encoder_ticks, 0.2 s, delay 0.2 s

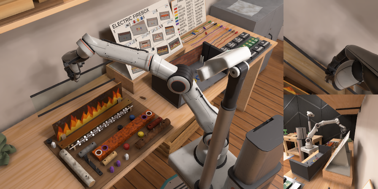R joints -41 28 54 -42 75 12, 652 451 315, 5 1 -100, 98 20 5, 0, tips 22 55 176, 31 75 177, 10 73 177, -14 61 79, -31 60 72. Torso joints 410. Base. Camera -438 748 1199, 61 -40 -68, -54 -84 0
1576,2367,2660,1568,2905,2190,0,22,55,176,31,75,177,10,73,177,-14,61,79,-31,60,72,410,0,0,2048

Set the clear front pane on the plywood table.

1578,2363,2662,1569,2905,2190,0,24,89,161,29,58,170,7,58,168,-15,61,79,-31,59,72,410,9,19,2048
